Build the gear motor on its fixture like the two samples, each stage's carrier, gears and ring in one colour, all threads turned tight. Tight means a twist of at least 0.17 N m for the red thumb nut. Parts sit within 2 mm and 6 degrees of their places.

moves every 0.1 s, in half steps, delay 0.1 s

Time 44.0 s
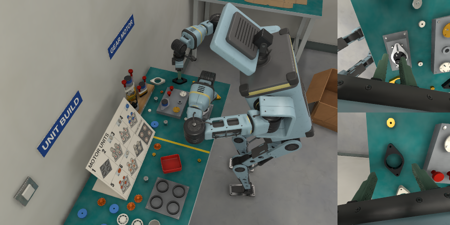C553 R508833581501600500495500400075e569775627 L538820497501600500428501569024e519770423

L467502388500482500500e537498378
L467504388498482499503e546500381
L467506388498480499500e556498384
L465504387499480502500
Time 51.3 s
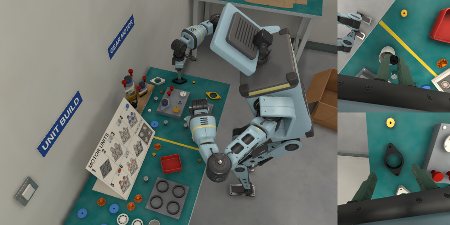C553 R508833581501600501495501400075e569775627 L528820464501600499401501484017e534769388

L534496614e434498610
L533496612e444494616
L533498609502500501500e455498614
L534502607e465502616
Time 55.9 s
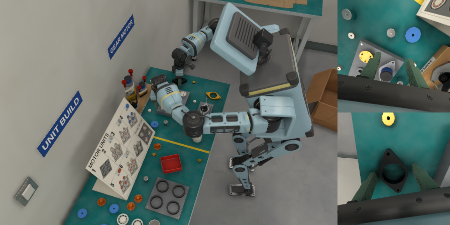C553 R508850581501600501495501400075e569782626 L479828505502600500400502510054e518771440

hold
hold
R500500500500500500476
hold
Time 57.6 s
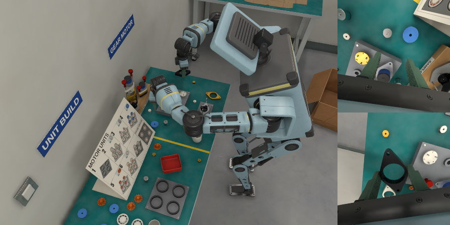C553 R516822567501600500522500402056e565770625 L478828505501600500401501510054e518771440

R551490395500442500500
R553496393500442500500
R554498394498444499500
R554498394498444499500
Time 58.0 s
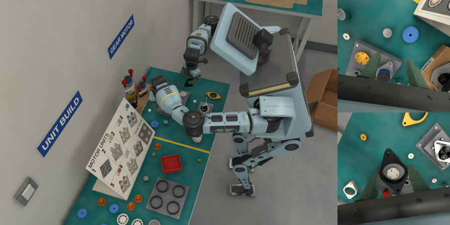C553 R527821544501600501562500421056e555771614 L478828505501600500401501510054e518771440

R552498398498444499500e451498429
R548502404500448500500e455498427
R545508408500452500500e459504422
R539516425498460499500e470510434
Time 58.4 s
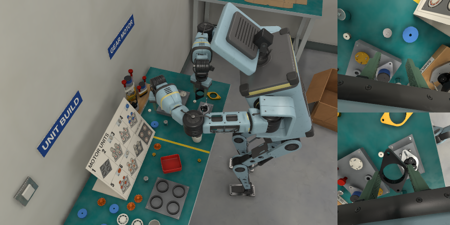C553 R538822522501600501588500452056e545772598 L478828505501600500401501510054e518771440

R525520452498472499500
R514518476500486500500
hold
R499502497
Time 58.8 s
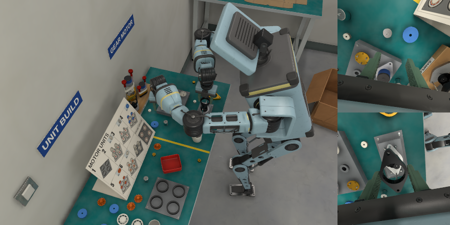C553 R542825515501600501593499464056e542774591 L478828505501600500401501510054e518771440

R498498499498500499500
R500498500
hold
R499504502
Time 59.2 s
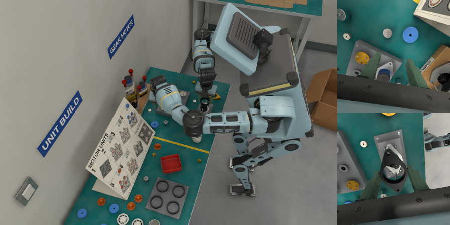C553 R542825515502600500594499465056e542774591 L478828505501600500401501510054e518771440

R497512501
R497520501
R499522502
R499528502
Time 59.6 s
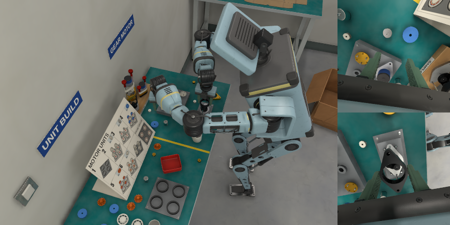C553 R541829515502600500594499465056e543776591 L478828505501600500401501510054e518771440

R500540500
R500542500
R500536500
R500528500
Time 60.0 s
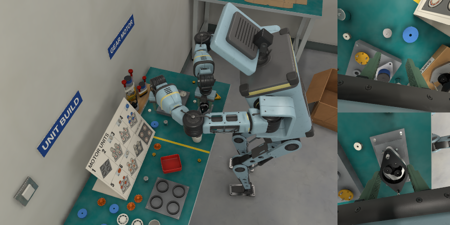C553 R541838515502600500593499465056e544781591 L478828505501600500401501510054e518771440

R500522500
R500514500
R500506500
hold
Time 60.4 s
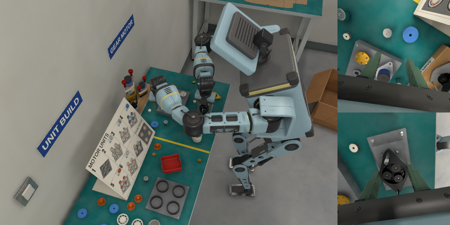C553 R541841515501600500594499465056e544783591 L478828505501600500401501510054e518771440

hold
R500502500500500500510
R500502500500500500509
hold
hold
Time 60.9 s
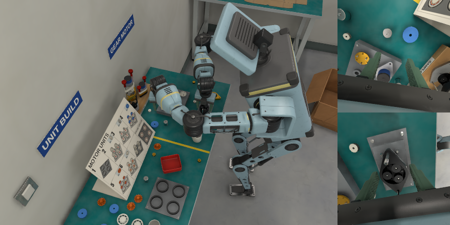C553 R541841515501600500594499465065e544783591 L478828505501600500401501510054e518771440

R500488500
R500468500
R499442502
R499418504e492448504
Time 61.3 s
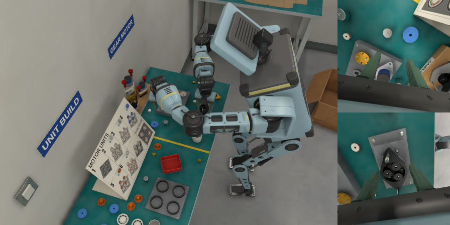C553 R541837515501600500593499465065e543780592 L478828505501600500401501510054e518771440

R497420529500492500494 L509500504
R489446570500482500500 L525500510
R484478600500476500493 L544500520
R481498610500474500500 L564500531
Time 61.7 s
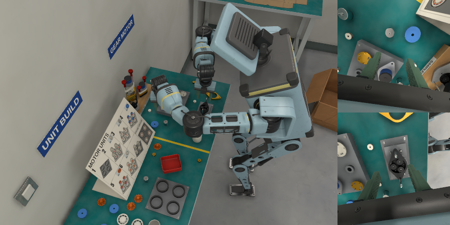C553 R540822525501600500596499473053e548772604 L482828507501600500401501510054e518772439

R481508610501474498493 L573504532e500500500
R481514610501474498500 L574510530e501500503
R480516612502472501494 L558516525
R481518610502472501500 L535524516
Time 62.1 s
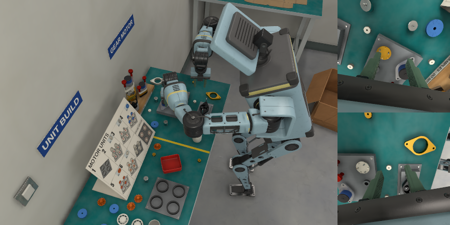C553 R536824550501600500600499493040e564772624 L498830513500600500401500510054e518773440

R483522604501474498495e570496557 L516522506
R481526596500476500500 L504510501
R485526576502482501500
R491528549502488501500
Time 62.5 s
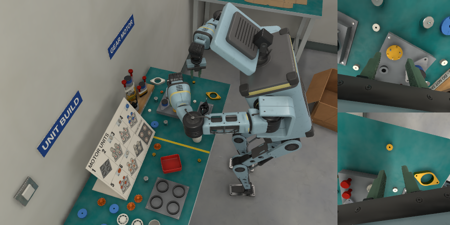C553 R532829572501600500599499512035e578772634 L501833515501600500401501510054e518774440

R495522525
R499510509500498500500
hold
hold
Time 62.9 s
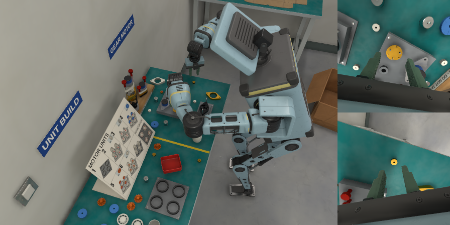C553 R531833577501600500599499516035e580773635 L501833515501600500401501510054e518774440

hold
hold
hold
R499500497
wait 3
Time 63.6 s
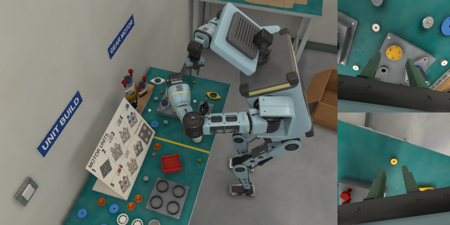C553 R531833577501600500599499516035e580773635 L501833515501600500401501510054e518774440

L498522499
L497542501
L497546501
L498534499
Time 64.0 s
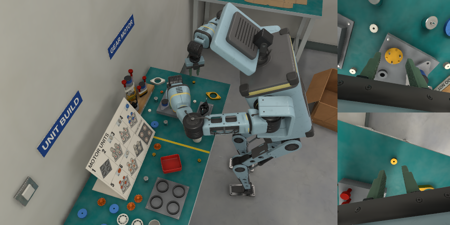C553 R531833577501600500599499516035e580773635 L500840515501600500401501510054e519778441

L500520500
hold
hold
hold
L501500498500500500482
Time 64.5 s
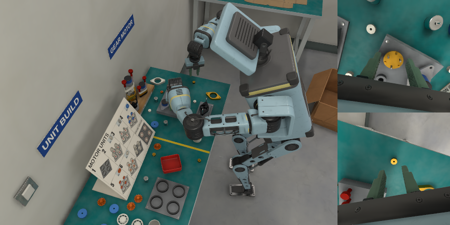C553 R531833577501600500599499516035e580773635 L500842515501600500401501510054e519779441

hold
hold
hold
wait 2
L500488500
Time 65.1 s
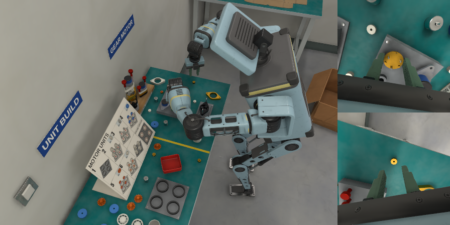C553 R531833577501600500599499516035e580773635 L501842515501600500401501510040e519779441

L500466500
L504438501500502500500
L514414500500508500500e494452494
L539412500500520500500e495450489
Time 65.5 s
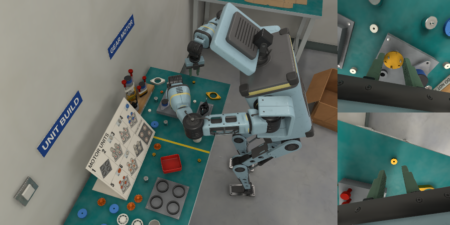C553 R531833577501600500599499516035e580773635 L501833515501600500401501512040e518773440

L572424500500534500500e497460486
L598444498500546500500e499474490
L608456498500552500500e499480497
R500500500 L609470499498552499500e500486507
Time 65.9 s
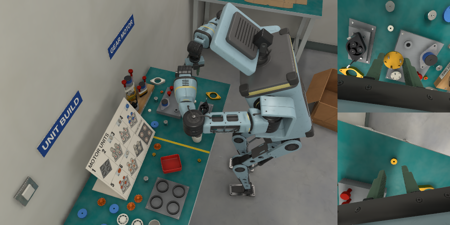C553 R531833577501600500599499516035e580773635 L518817514500600500408500539040e518766438

L608476500499552497500e500490514
L589498500499544497500e500500517
L563534499500530500500
L536560500500518500500
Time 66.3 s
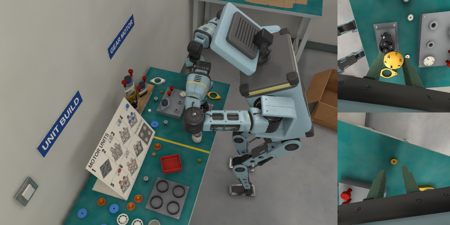C553 R531833577501600500599499516035e580773635 L539815514501600500427500568040e518766441

L512572501
L500568500
L497558501
L500536500
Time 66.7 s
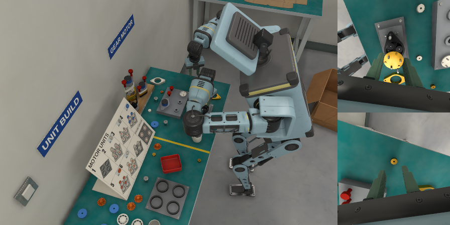C553 R531833577501600500599499516035e580773635 L542829514501600500430501572040e518775441

L500516500
L500502500
hold
hold
L498512499
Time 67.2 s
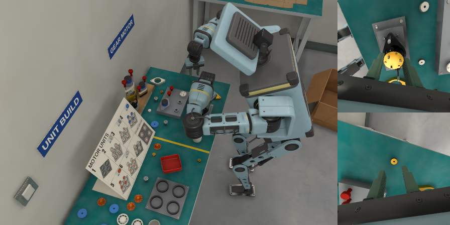C553 R531833577501600500599499516035e580773635 L542833514501600500430501572040e518776441

L498526499
L498528499
L498520499
L500510500
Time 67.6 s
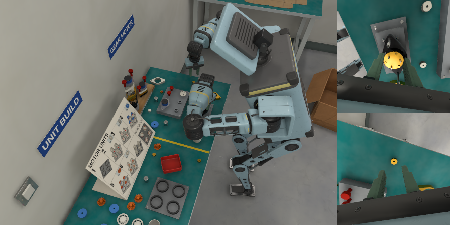C553 R531833577501600500599499516035e580773635 L542838514501600500430501572040e519779440

L500504500
hold
hold
L500500500500500500510
L500500500500500500507
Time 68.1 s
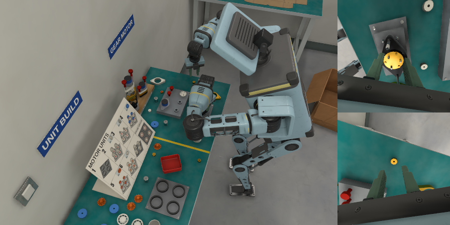C553 R531833577501600500599499516035e580773635 L542839514501600500430501572040e519780440

hold
hold
L500488500
L500468500
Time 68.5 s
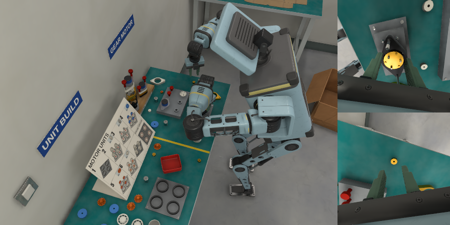C553 R531833577501600500599499516035e580773635 L542838514501600500430501572047e519779440

L497444498e494462498
L493420493500502500500e494450494
L475422476500504500500e496452471
L445448449500508500500
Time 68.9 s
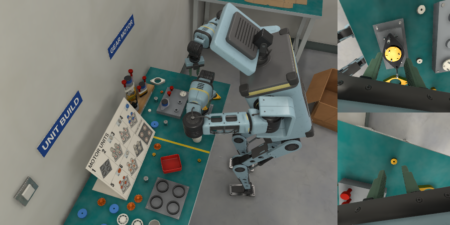C553 R531833577501600500599499516035e580773635 L540824512501600500431500573047e518770437

L424478427498510499496
L415494421500510500500
L417504423500512500497
L419508424500512500500
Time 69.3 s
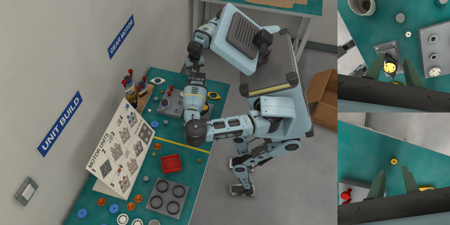C553 R531833577501600500599499516035e580773635 L524820497501600500437500577042e520769418

L419510424500510500500
L417510423500510500500e521496440
L419508424500512500496
L419508424499512502500
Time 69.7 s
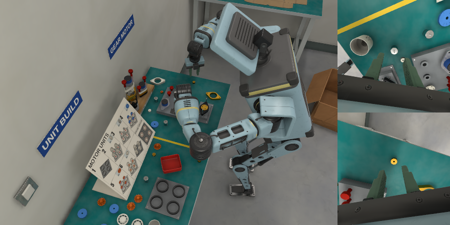C553 R531833577501600500599499516035e580773635 L505822480501600501443500582038e525769404

L419512424499512502500
L417510423500512500500
L417510423500510500497
L419514424499510502500e505498489
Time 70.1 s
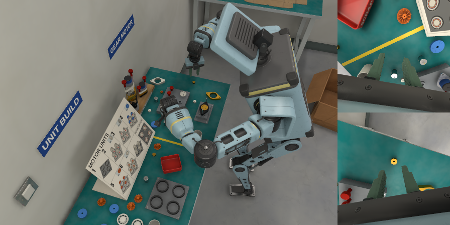C553 R531833577501600500599499516035e580773635 L487824463502600501451500587035e528770398

L423518429499512502500e503500495
L428522432500510500500e498504503
L444528450500508500500
L467534470
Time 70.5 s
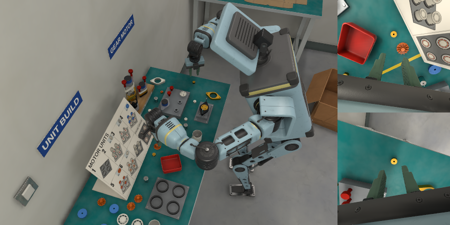C553 R531833577501600500599499516035e580774635 L471829448502600500457500590035e528771398

L488526489499502502500
L497514498
hold
hold
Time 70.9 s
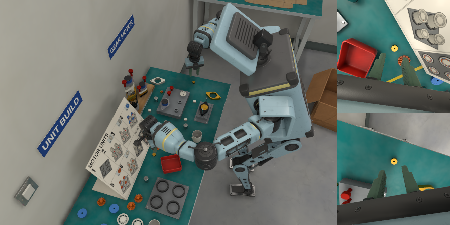C553 R531833577501600500599499516035e580773635 L468833445501600500459501591035e528772399

L499522502
L497544501
L497560501
L498562499
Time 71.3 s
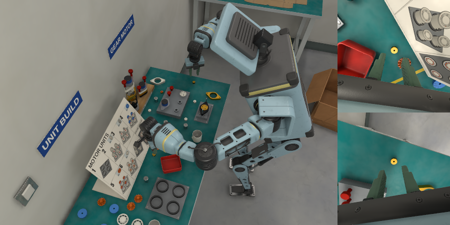C553 R531833577501600500599499516035e580773635 L467840445501600500459501591035e528776400

L500554500
L500536500
L500518500
hold
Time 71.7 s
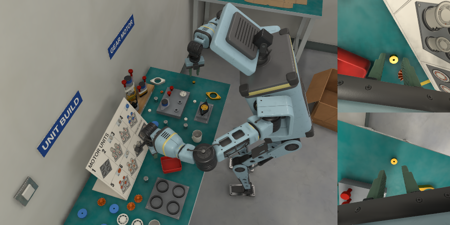C553 R531833577501600500599499516035e580774635 L467850445501600500459501591035e528780401

hold
L500500500500500500478
hold
hold
hold
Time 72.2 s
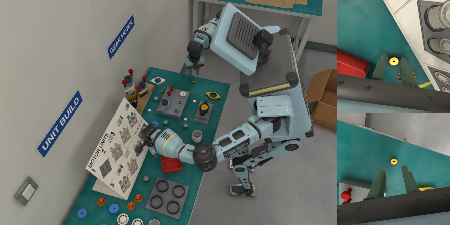C553 R531833577501600500599499516035e580773635 L467850445501600500459501591017e528780401

L499496502
L499478502
L502452501e501472491
L503424499e502460487
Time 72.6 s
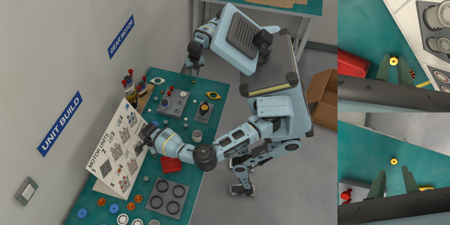C553 R531833577501600500599499516035e580773635 L467847445501600500459501591017e528778400

L505408503e499458490
L530418527500498500500e503466488
L556436552500494500500e506476487
L575460567500492500500e501484496
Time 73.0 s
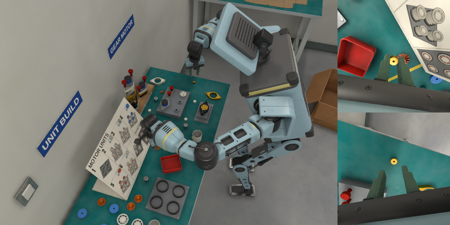C553 R531833577501600500599499516035e580773635 L472829449500600500458500591017e528770397

L582474575500492500500
L583486577501492498500
L582490579501492498500
L585494579499492497500
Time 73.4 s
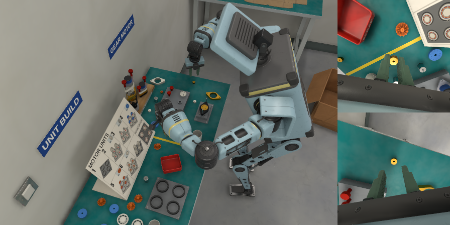C553 R531833577501600500599499516035e580773635 L490824466500600500452500588017e527769400

L585494579500492500500e482496538
L583492577500492500500e481494543
L585492579501490498500e479496553
L585494579501490498500
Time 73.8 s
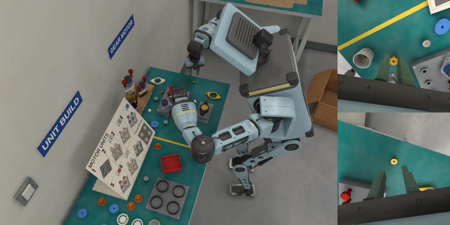C553 R531833577501600500599499516035e580773635 L508822483500600500447500585017e523768409

L585494579500492500500
L583492577500492500500
L581494576501492498500
L579500572501492498500
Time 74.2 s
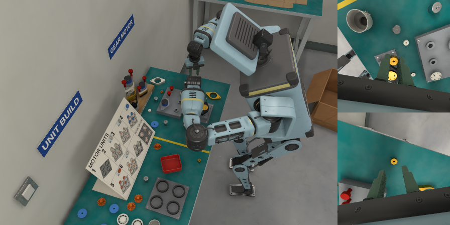C553 R531833577501600500599499516035e580773635 L527820500501600500441501581017e519769426

L574506569500492500500
L564520560500494500500e499506577
L553532547501494498500
L530540527
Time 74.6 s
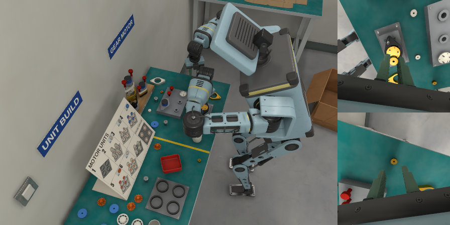C553 R531833577501600500599499516035e580773635 L542823514501600499437501578017e518771443

L509540508
L499524502
hold
hold
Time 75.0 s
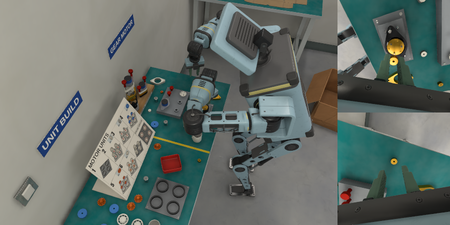C553 R531833577501600500599499516035e580773635 L545830516501600500436501577017e518774444

hold
L498512499
L497526498
L498526499
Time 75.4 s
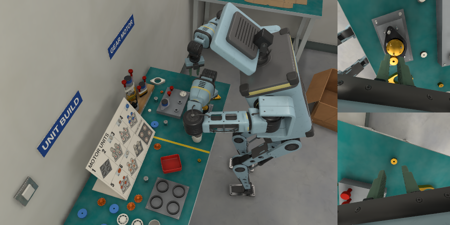C553 R531833577501600500599499516035e580773635 L545832516501600500436501577017e519776444

L500520500
L500516500
L500514500
hold
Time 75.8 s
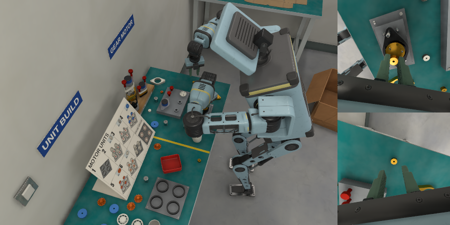C553 R531833577501600500599499516035e580773635 L545836516501600500436501577017e519778443

hold
L500500500
hold
L500500500500500500510
L500500500500500500507
hold
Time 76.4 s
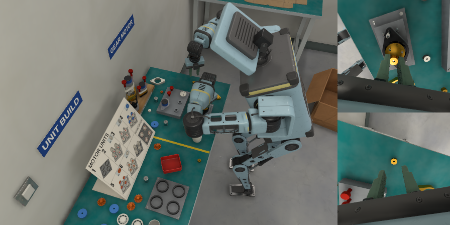C553 R531833577501600500599499516035e580773635 L545837516501600500436501577024e519778443

hold
R500504500 L500496500
R500522500 L500476500
R500544500 L499452497
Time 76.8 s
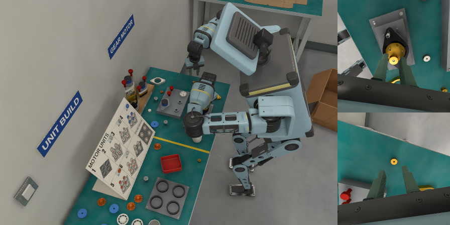C553 R531835577501600500599499516035e580774635 L545834516501600500436501577024e519777444

R500558500 L497428486500490500500
R500564500 L494418469500476500503e495450472
R500552500 L487442433500452500500e496462430
R501536498 L480478397500428500500
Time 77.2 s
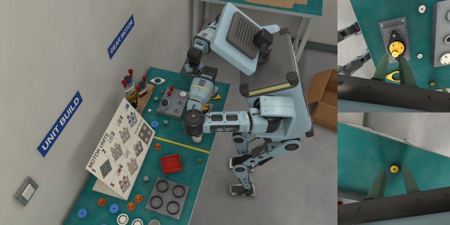C553 R531847577501600500599499516035e580780634 L543820509501600500422500563027e518768436

R499518497 L475500380498416499500
L477510381498414499500
L477516383500414500500
L477518383500416500503e555504371
